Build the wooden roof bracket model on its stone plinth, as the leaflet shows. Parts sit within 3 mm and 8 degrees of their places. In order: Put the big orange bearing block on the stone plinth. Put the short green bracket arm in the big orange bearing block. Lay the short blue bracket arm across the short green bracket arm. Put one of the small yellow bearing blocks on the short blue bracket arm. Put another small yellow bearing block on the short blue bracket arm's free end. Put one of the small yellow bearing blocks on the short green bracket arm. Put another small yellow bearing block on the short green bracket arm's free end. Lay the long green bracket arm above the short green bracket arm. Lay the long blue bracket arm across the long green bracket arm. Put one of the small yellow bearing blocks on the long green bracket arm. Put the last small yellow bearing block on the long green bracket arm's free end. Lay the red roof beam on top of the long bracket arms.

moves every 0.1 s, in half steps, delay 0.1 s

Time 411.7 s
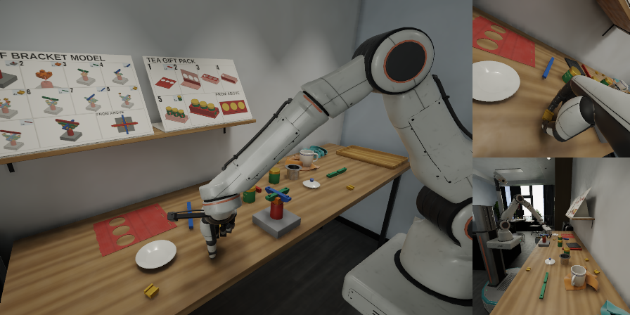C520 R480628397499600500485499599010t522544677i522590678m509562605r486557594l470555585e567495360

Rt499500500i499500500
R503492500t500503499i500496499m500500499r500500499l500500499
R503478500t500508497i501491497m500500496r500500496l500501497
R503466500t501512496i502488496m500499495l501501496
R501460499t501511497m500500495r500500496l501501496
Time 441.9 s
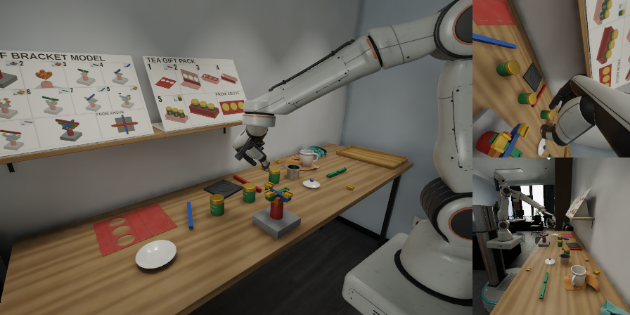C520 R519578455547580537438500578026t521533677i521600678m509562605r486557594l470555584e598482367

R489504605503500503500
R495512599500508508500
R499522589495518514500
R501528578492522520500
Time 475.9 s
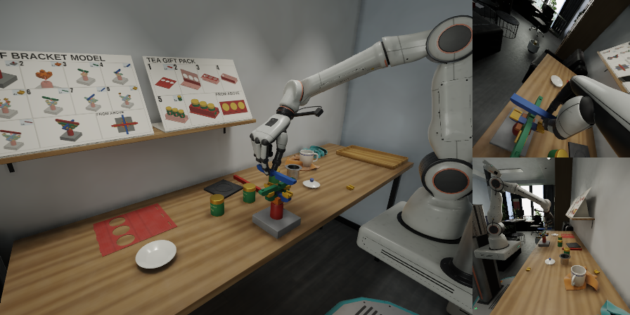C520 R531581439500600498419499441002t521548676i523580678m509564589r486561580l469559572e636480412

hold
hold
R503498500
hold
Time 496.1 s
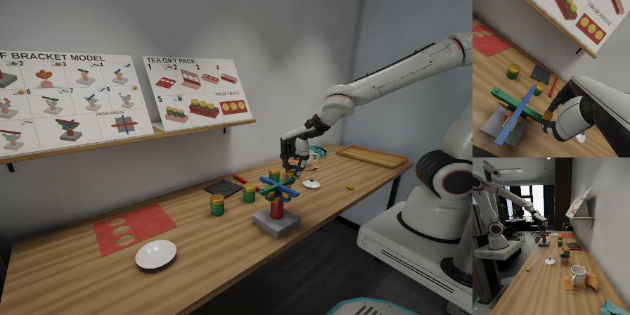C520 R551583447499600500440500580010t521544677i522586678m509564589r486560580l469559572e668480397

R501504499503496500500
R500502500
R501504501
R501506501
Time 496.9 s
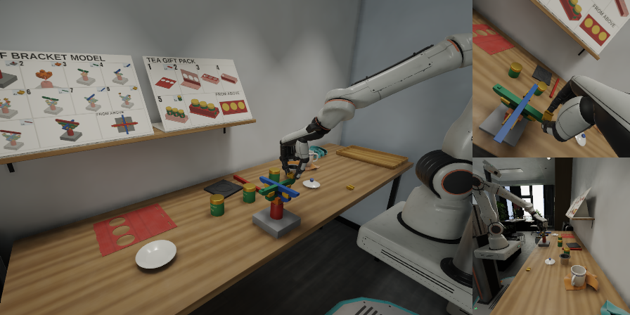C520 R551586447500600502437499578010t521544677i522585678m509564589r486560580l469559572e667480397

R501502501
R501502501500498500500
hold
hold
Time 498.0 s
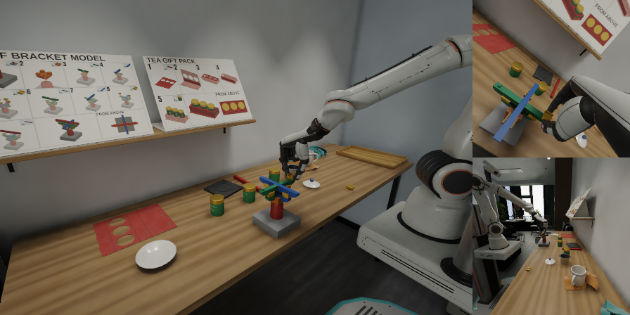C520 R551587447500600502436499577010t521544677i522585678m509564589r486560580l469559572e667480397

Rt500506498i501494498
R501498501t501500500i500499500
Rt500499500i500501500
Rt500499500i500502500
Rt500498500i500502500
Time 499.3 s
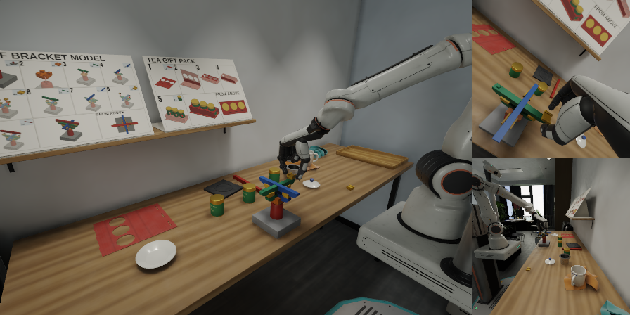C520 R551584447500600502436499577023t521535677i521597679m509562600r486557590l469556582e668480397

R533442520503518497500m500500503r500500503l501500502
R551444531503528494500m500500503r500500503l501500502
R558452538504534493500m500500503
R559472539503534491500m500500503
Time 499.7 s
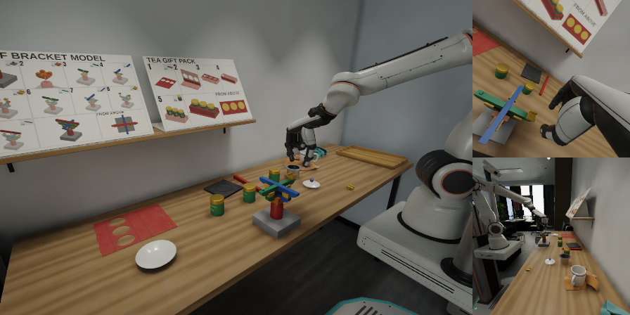C520 R561572453503600503452499588026t521534677i521600679m509562604r486557593l470556584e675482394

R559488539503536491500
R561500540504536490500
R561508540504536490500
R559514542502536489500
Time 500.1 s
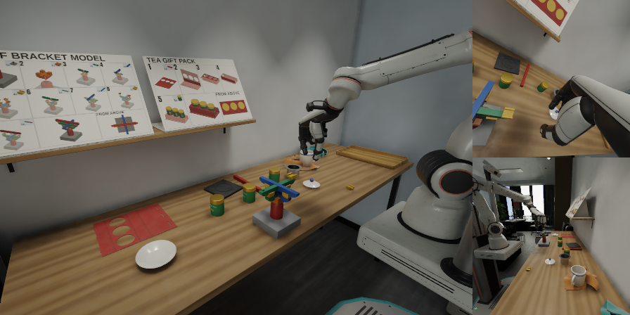C520 R574571462508600503477499597026t521534677i521600679m509562605r486557593l470556584e675482392

R561518543502536489500
R559522542501536490500
R561528540501536490500
R561532540501536490500
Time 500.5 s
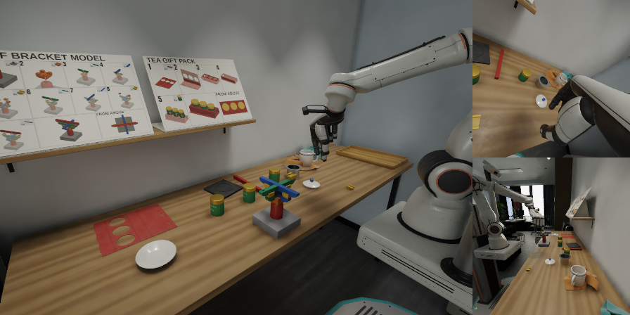C520 R587576471515599499504500600026t521534677i521600679m509562605r486557593l470556584e669481392

R561534540501536490500
R562538542500536489500
R562540545500536489500
R562544545498536490500
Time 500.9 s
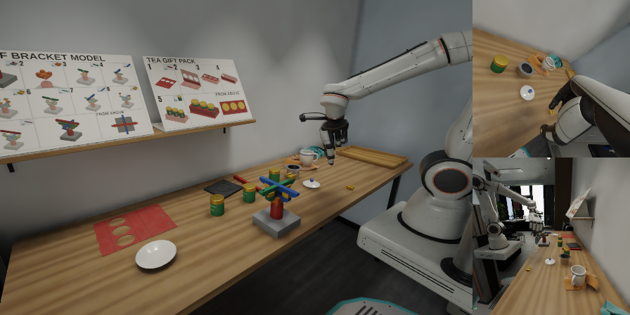C520 R601584479520598493531500595026t521534677i521600679m509562605r486557593l470556584e660479396

R562548542500536492500
R561550540500536492500
R565554542498536490500
R564556543497534492500
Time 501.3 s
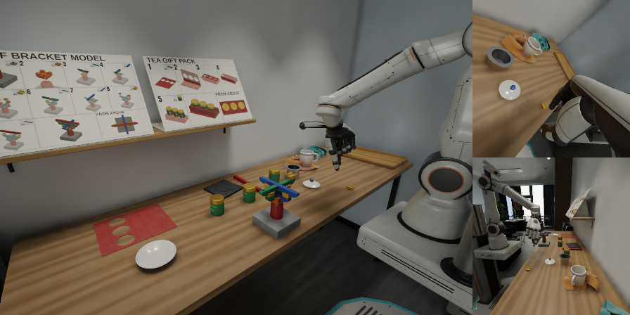C520 R614595488522596484556501583026t521534677i521600679m509562605r486557593l470556584e648478405

R562558542497534492500
R564558543497536492500
R565560542498536493500
R564560540497534494500
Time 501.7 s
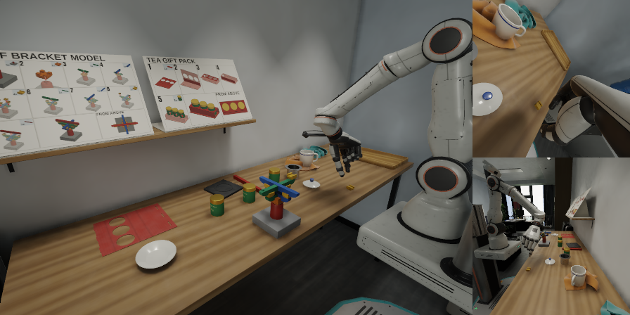C520 R627608497521594475576501565026t521534677i521600679m509562605r486557593l470556584e638481421

R562560539497532494500
R552554532497528494500
R535546522498518496500
R520530511500510497500
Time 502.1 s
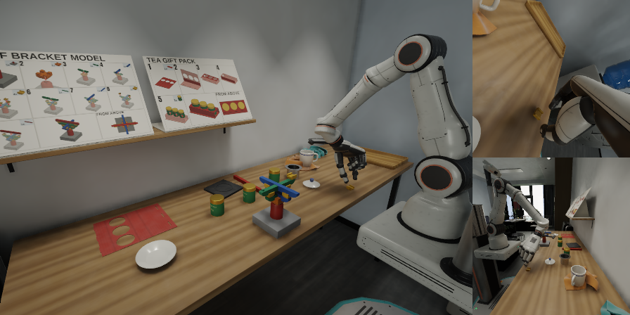C520 R638619504518593467588501548026t521534677i521600679m509562605r486557593l470556584e634487436

R510514504
hold
hold
hold
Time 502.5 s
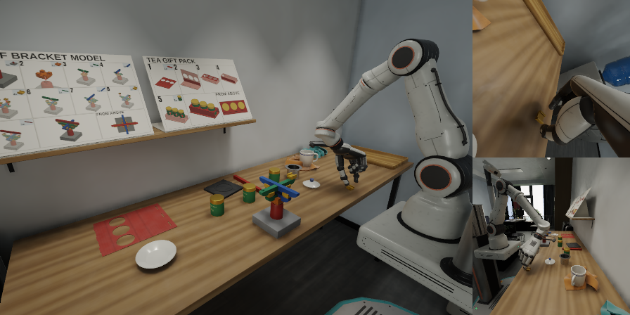C520 R639621504518593467589500546026t521534677i521600679m509562605r486557593l470556584e633488438

R501512499503498500500
R500526497
R500528497500498500500
R501524499500496500500t500503500i500495500
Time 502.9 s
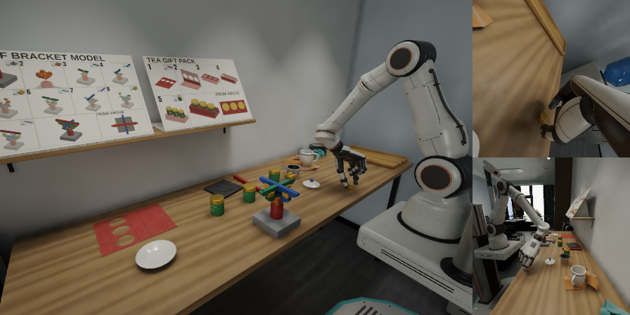C520 R639626504518593468588499548026t521534677i521600679m509562605r486557593l470556584e632489440

R503516497t500506500i500493500
R501508496i500493500
Rt500505500i500493499
R500500500t500504500i500493500
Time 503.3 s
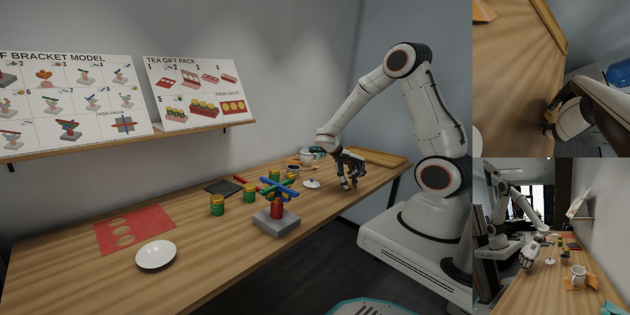C520 R639628504519593468587499549017t521539677i522593679m509562605r486557593l470556584e631490442

Rt500505500i500493500
Rt500505500i500494500
Rt500505500i501492500
Rt501503499i501494498
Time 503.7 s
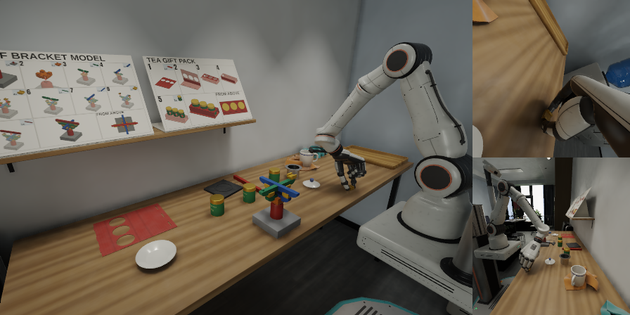C520 R639628504519593468587499549010t521543677i522587679m509562605r486557593l470556584e631490442

R501500499t501508497i502490496m500500496r500500497l500500497
Rt501513496i502487495m500499495r500500496l501500496
R501496499t501509498i501494498m500500495r500500496l501501496
R501484499t501507499i501495499m500500495r500500496l501501496
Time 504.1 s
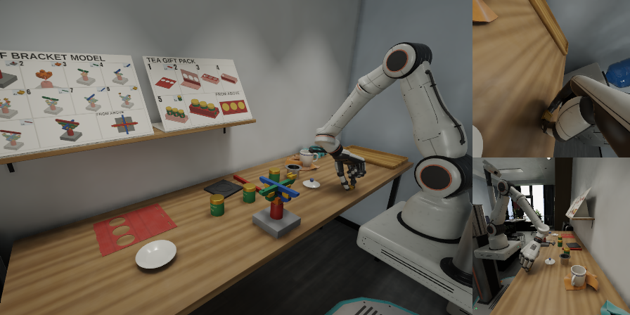C520 R639628504519593468587499549010t521543677i522585678m509562601r486557590l470556581e631490442

R501470499m500500496r500501496
R501464499m500500496r500501496l500501497
R501464499m500500496r500501496l500501497
R500476500
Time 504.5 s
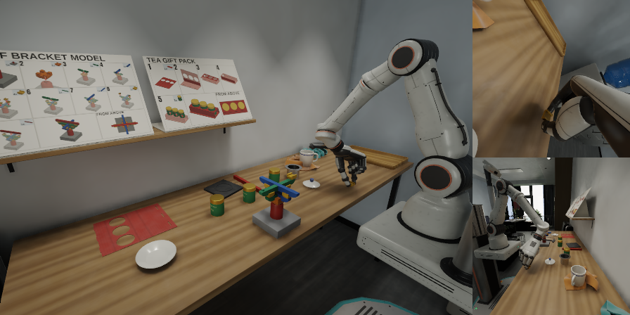C520 R639621504518593468587499549010t521543677i523586679m509562596r486558585l470558577e634488437

Rm500501497r500502498
Rr499502498l500500499
R501500499
R498496496i500494498
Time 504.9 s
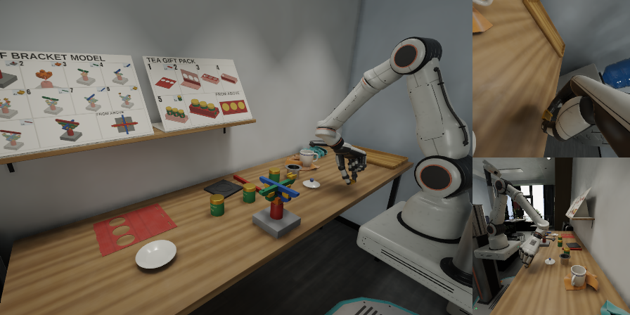C520 R639620504519593468587499549010t521543677i523586679m509563593r486560582l469558575e634487437

R481484485500492500500
R461468472500484500500
R444454461500476500500
R432446453500472500500i501493498
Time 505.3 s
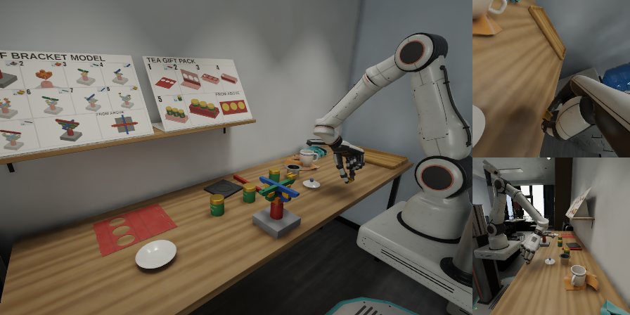C520 R633615500521593470583499556011t521543677i522586678m509563593r485560582l469558575e634485432

R428444449500470500500t501508498i501492498m500500498l501501499
R429444447499470501500t501510497i501491497r500501498l501501498
R426444447499470501500t502511497i502490497m500500497l500501498
R428446449497470500500t502512497i502488497r500501498
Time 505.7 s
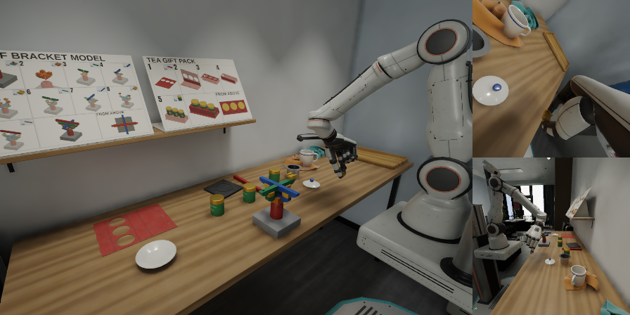C520 R615602488529593478565497576010t521543676i522586678m510563591r486561581l469559573e638480415

R426446447496468502500t502513497i502487497
R426448447496470502500
R425448446496468502500
R422450446497468503500i502487496
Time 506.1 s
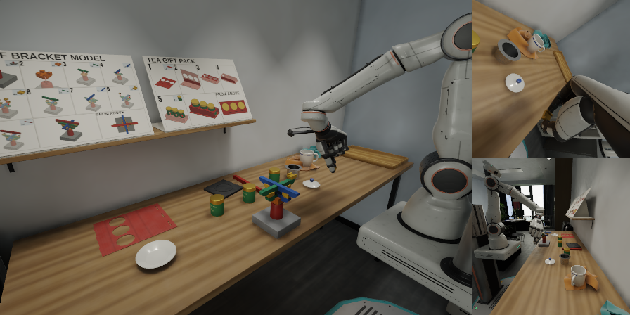C520 R601591478534593484548497588010t522544677i522586679m510563590r486561580l468559573e642479408

R422452446497468503500
R423456444496468502500
R422458446496468502500
R422462446497468500500
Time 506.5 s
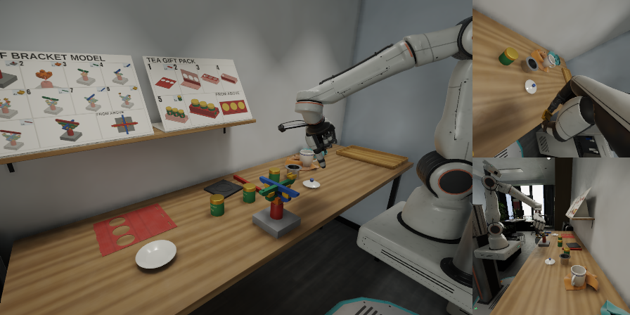C520 R584581466536593493524498597010t522544677i522585679m510563590r486561580l468559573e646479404

R419464443499466501500
R420468442497466503500
R419470440496466502500
R419474443496466502500
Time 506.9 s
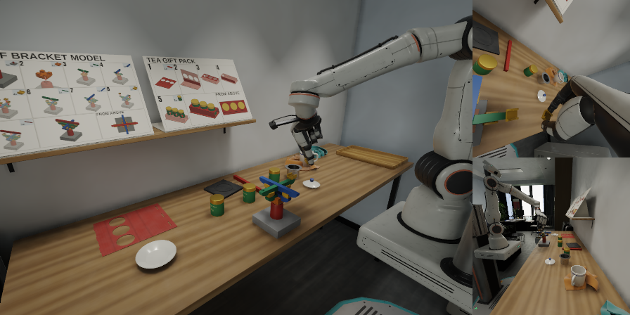C520 R564573452537593504495498600010t522544677i522585679m510563590r486561580l468559573e643479403

R415480442497464503500
R416484440497464503500
R420488442499464501500
R419494443497464503500
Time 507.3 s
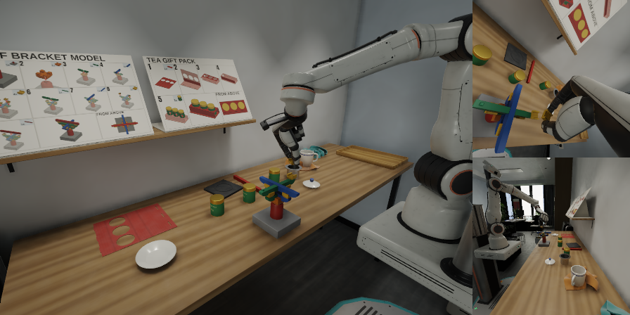C520 R545569440536592514468498595010t522544677i522585679m510563590r486561580l468559573e637479402

R419510443497464503500
R420524445497466503500
R426540447497468503500
R439550457497472503500
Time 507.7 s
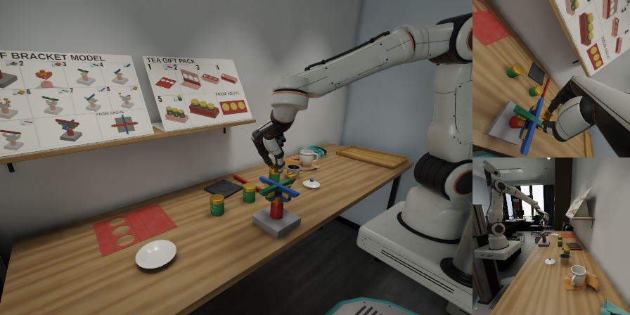C520 R529573429532592521447499585010t522544677i522585679m510563590r486561580l468559573e631481400

R459550470499480504500
R478542485499490504500
R493524496
hold
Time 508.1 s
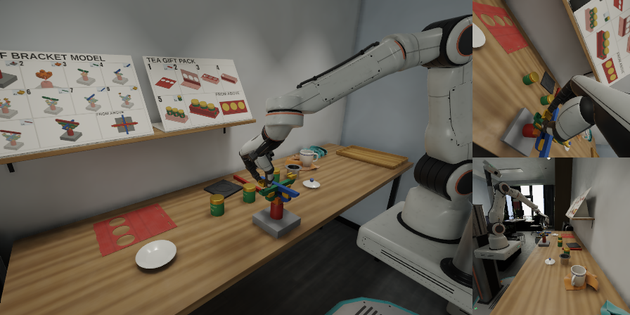C520 R521583423529593525437499578010t522544677i522585679m510563590r486561580l468559573e623483398

hold
Rt501509498i501491497m500501499r500501499l501500499
R501500501t500505499i500494498m500501500l501500500
R501504499499498501500m500500501r500500501l501500501
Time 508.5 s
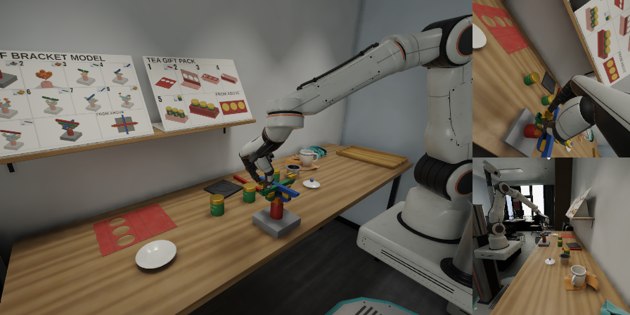C520 R521583423528593524437499578011t522543677i522586678m510564589r486561579l469559572e623483398

R503508500500496503500m499499502r500499502l501499502
R503510500m499499503
R503510500
R501508501
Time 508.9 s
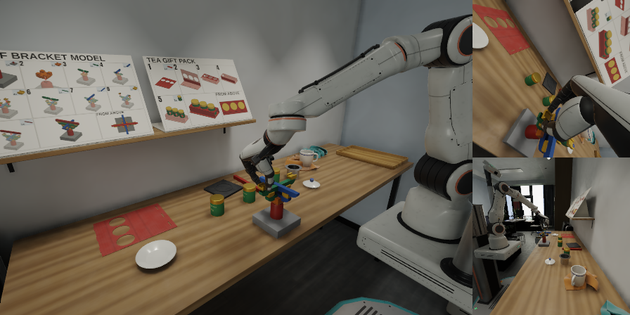C520 R521586423527593525436498577010t522543677i522586678m509563592r486560581l469558574e624483398

R501504501
R501502501
hold
hold
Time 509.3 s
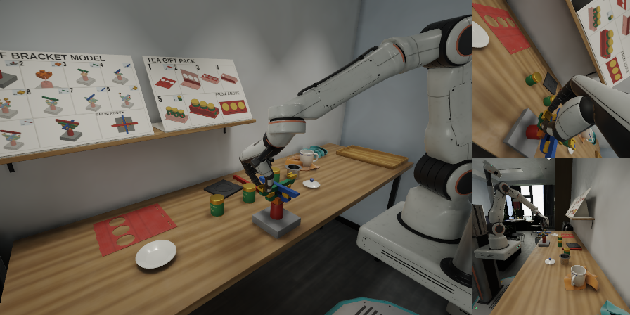C520 R521587423527593525436498577010t522543677i522586678m509563592r486560581l469558574e623483398

hold
Rt500503499i500497499
R503496500t501500500i500499500
Rt500499500i500501500
Rt500498500i500502500
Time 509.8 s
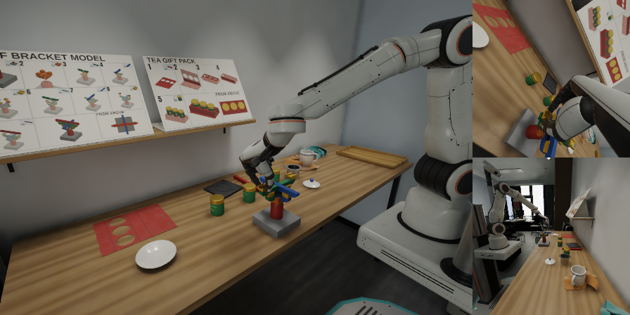C520 R521586423526593525436498577012t522542677i522587679m509563592r486560581l469558574e623483398

Rt500498500i500502500
Rt500497500i500503500
Rt500493500i499509500m500499504r500498504l501498503
Rt500495500m500498506r500497505l500498505
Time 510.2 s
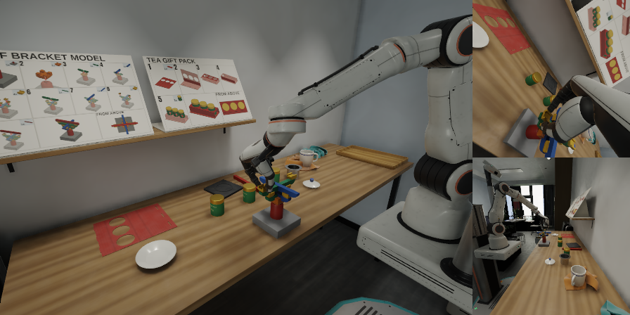C520 R521586423526593525436498577018t522538677i522591679m509563593r486560582l469558575e623483398

Rt500498500m500500504r500496506
R501498501m500500503r500497505
R501496501m500500503r500498504l501500502
R501480501m500500503r500500503l501500502
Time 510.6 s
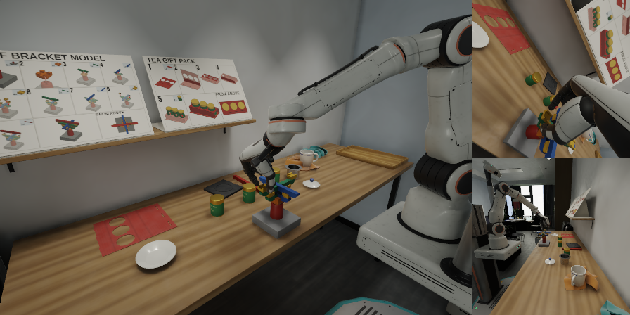C520 R521586423526593525436498577023t522536677i521597679m509562599r486555590l469556579e623483398

R506462503t500502499i500497499m500500507r500502504l501499505
R529454519t500503500m500500503r500501502l500500502
R555452538m500500503r500501502l500500503
R569450549m500500502
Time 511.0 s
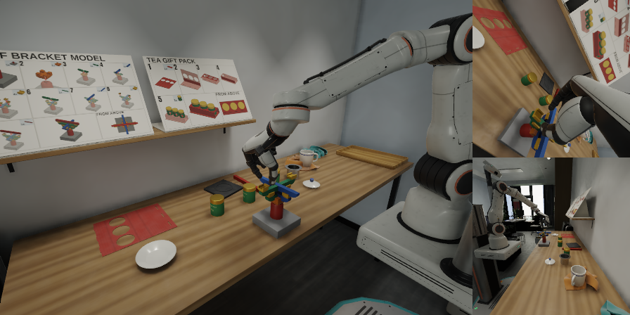C520 R527577427526593525436498577019t522538677i522595678m509561603r486557593l469556583e632480400

R572450551
R568462559501498499500
R557478562499494499500
R537496554497482500500
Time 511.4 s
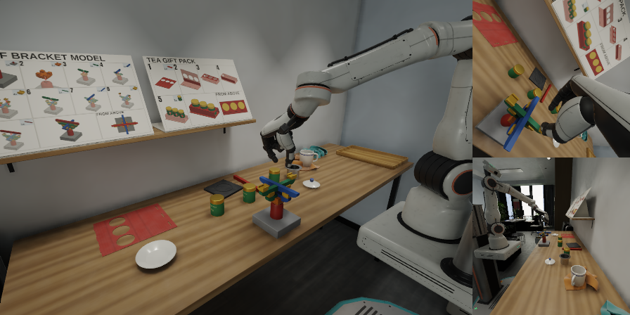C520 R541569440525594524434498575018t522538677i522595678m509561605r486557593l469556584e650478402

R521506545496470504500
R511514535495466506500
R505520535495466506500
R500526538493464504500
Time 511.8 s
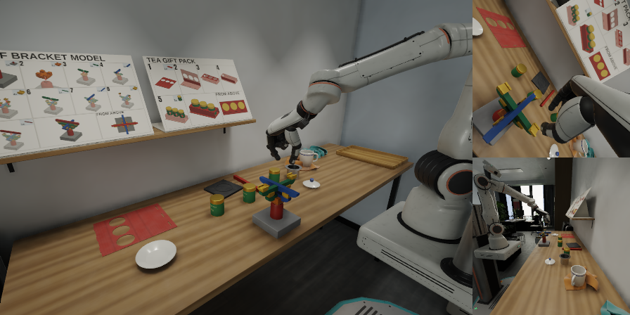C520 R543572448517595525418500557018t522539677i522595678m509561605r486557593l469556584e660479400

R496528540492466506500
R490528543493468507500
R489528541493470507500
R489526539495474506500
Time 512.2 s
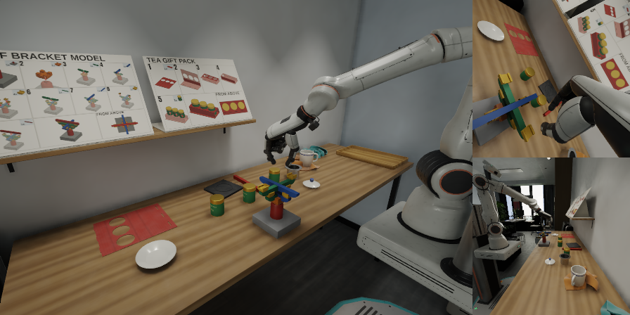C520 R541579457508597522406500534018t522539677i522595678m509561605r486557593l469556584e658479399

R487524537496478504500
R487522537494478503500
R487524537494480503500
R484524537494480503500
